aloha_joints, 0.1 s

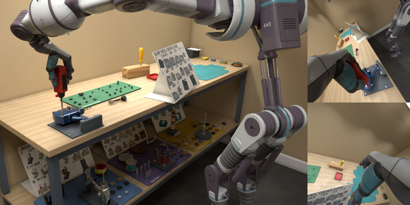R joints 120 21 -62 112 70 -114 81, 597 68 567, 0 0 -100, 100 0 0, 119, tips 21 -14 152, 30 130 154, 6 130 155. L joints 85 116 -88 82 140 -77 -105, 256 829 221, -2 3 -100, -52 86 4, 35, tips 26 -29 153, 29 -86 154, 6 -83 154. Torso joints 498. Base. Camera -922 989 584, 83 -42 -37, -44 -90 3
[1.476, 2.016, -1.529, 1.434, 2.449, -1.342, -1.828, 0.29, 0.026, -0.029, 0.153, 0.029, -0.086, 0.154, 0.006, -0.083, 0.154, 2.086, 0.361, -1.089, 1.955, 1.223, -1.991, 1.409, 1.00, 0.021, -0.014, 0.152, 0.030, 0.130, 0.154, 0.006, 0.130, 0.155, 0.498, 0.000, 0.000, 0.000]

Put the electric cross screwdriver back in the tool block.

[1.473, 2.049, -1.533, 1.470, 2.470, -1.257, -1.720, 0.17, 0.017, -0.063, 0.142, 0.030, -0.062, 0.147, 0.006, -0.077, 0.151, 2.084, 0.364, -1.089, 1.957, 1.223, -1.990, 1.408, 1.00, 0.021, -0.014, 0.152, 0.030, 0.130, 0.154, 0.006, 0.130, 0.155, 0.498, 0.000, 0.000, 0.000]
